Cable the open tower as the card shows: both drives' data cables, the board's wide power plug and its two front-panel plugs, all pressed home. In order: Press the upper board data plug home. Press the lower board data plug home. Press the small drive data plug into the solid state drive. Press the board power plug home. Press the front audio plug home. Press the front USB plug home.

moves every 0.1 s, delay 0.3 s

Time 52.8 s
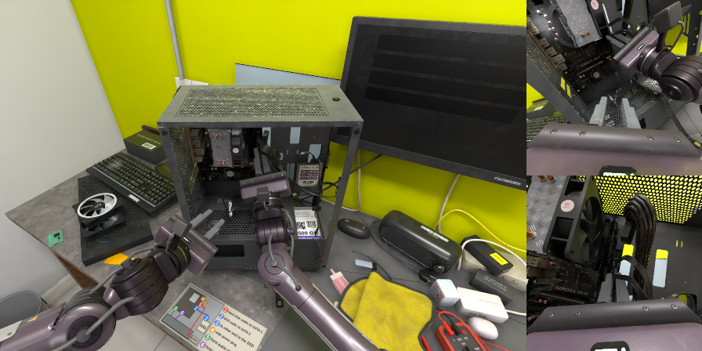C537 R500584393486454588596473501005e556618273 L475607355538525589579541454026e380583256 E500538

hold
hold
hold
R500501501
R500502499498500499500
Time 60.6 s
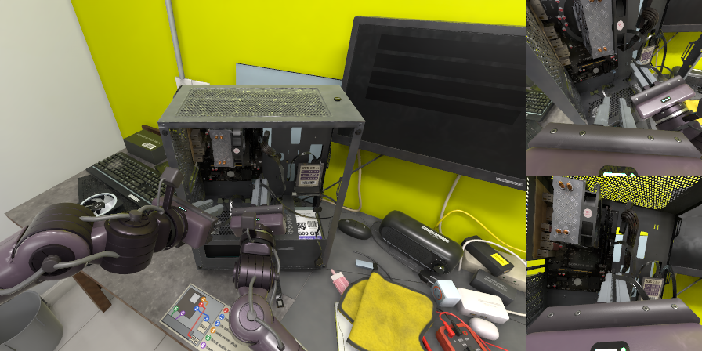C537 R502596369509477597596477486005e550625252 L478595352537551578589506454016e386578272 E500538

R502502489 L520491501487492493500e526481535
R501500496 L521492502487492493500e523478530
L523497504489493494500e522477525
L525502506493495496500e517479519
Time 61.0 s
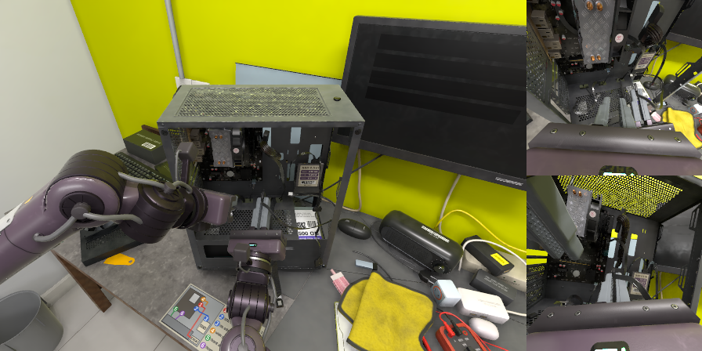C537 R503599360513470594594474478005e551626247 L487591354535561571593487466016e398575288 E500538

L523506508496498498500e512484513
L518506508498499499500e509488509
L510504504e505495505
Le502499502
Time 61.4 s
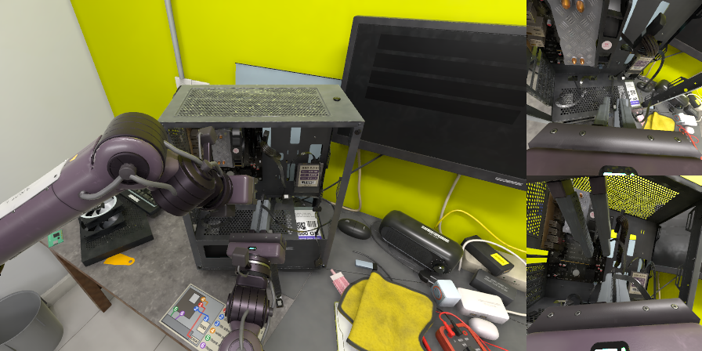C537 R503599360514470594594474478005e551626247 L496591356534568565594475477016e406566297 E500538

hold
L501499498
hold
hold
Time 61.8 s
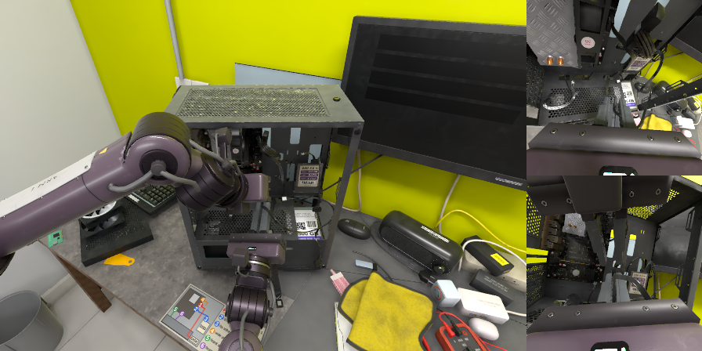C537 R503599360514470594594474478005e551626247 L500592358534569564594475478016e408563298 E500538

hold
R501500499
hold
hold
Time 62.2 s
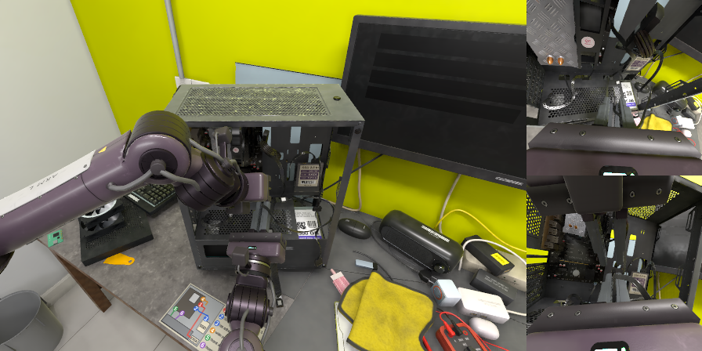C537 R503599360514470594594474478005e551626247 L500592358534569564594475478016e408563298 E500538

hold
hold
hold
hold
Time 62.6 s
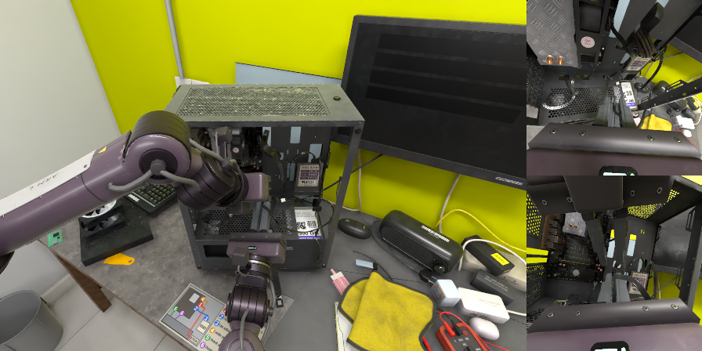C537 R503599360514470594594474478005e551626247 L500592358534569564594475478016e408563298 E500538

hold
L504504503
L506508507
L506508507
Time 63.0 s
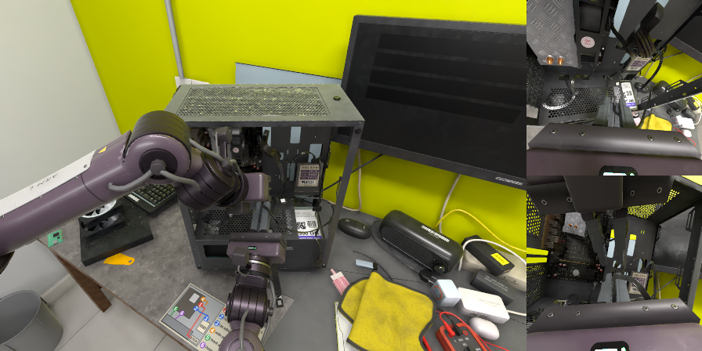C537 R503599360514470594594474478005e551626247 L500592358534569564594475478016e408563298 E500538

L505506505
R500499499 L503503502
hold
hold
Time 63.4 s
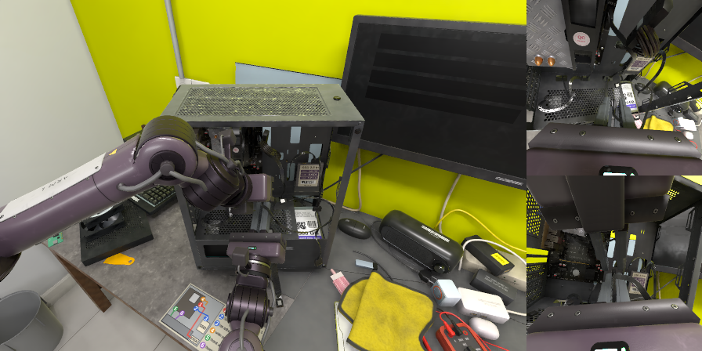C537 R503599360514470594594474478005e551626247 L502595361534569564594475478016e409565299 E500538

R501499499 L501499499500500500484
hold
hold
hold
hold
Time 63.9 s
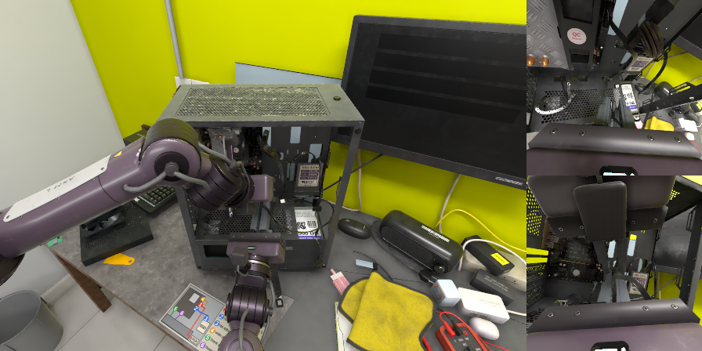C537 R502599360514470594594474478005e551626247 L502596362534569564594474478016e410566299 E500538

hold
hold
hold
R501499499500500500515
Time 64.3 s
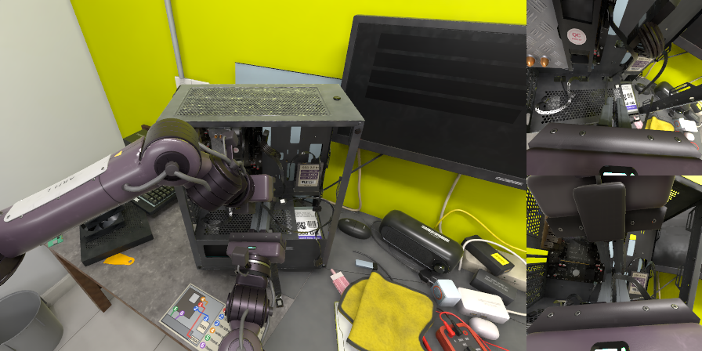C537 R503599360514470594594474478005e551626247 L502596362534569564594475478006e410565299 E500538

R501499499500500500509
hold
hold
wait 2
R501500499501500500500
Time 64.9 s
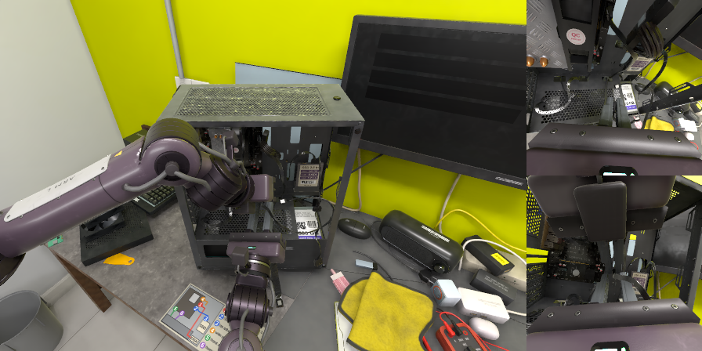C537 R503599360514470594594474478015e551626247 L502596362534569564594474478006e410565299 E500538

R501500499503499499500
R501500499505499499500
R501500499508498498500
R501500499511497497500
